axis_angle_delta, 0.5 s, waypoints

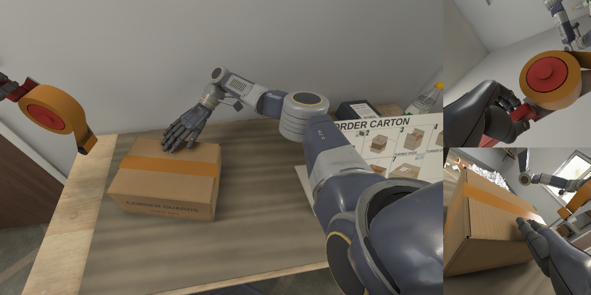R 563 -88 108, -9 23 -97, -42 87 25, 30, tips 56 104 74, 27 144 96, 4 153 102, -18 145 97, -39 123 85. L 608 277 388, 88 -48 -4, 38 74 -55, 15, tips 20 -28 125, 22 -59 125, 3 -57 123, -13 -56 118, -27 -57 109. Base. Head -20 50. Camera 104 -26 625, 60 -22 -77, -34 -94 0

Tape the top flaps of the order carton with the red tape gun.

right position: 0.2 0.0 -0.2; rotation: -0.95 -0.14 -0.28 3.8; gripper: 1.3; thumb: 0.0 0.0 0.0; index: 0.0 0.0 0.1; middle: -0.6 -2.0 1.7; ring: 0.0 0.0 0.0; little: 0.0 0.0 0.0
left position: 0.1 0.0 0.8; rotation: -0.84 0.54 0.05 0.5; gripper: 0.1; thumb: -0.6 -4.6 -2.4; index: -0.2 1.5 -0.6; middle: 0.2 1.7 -1.0; ring: 0.1 0.6 -0.2; little: 0.0 0.1 -0.1
base: 0.0 0.0 0.0
head: -0.1 0.0
